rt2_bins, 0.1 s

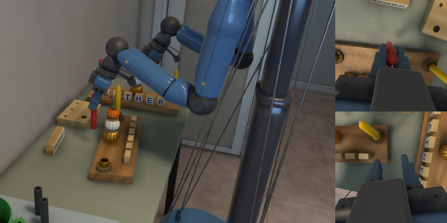R 378 -107 203, 40 15 -90, 34 -94 0, 38. L 479 139 172, 32 3 -95, 13 -99 1, 20. Base. Camera 61 1308 803, 12 -88 -46, -98 -19 11

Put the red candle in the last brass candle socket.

0 128 128 128 128 128 128 151 119 142 130 128 128 141 233 128 128 128
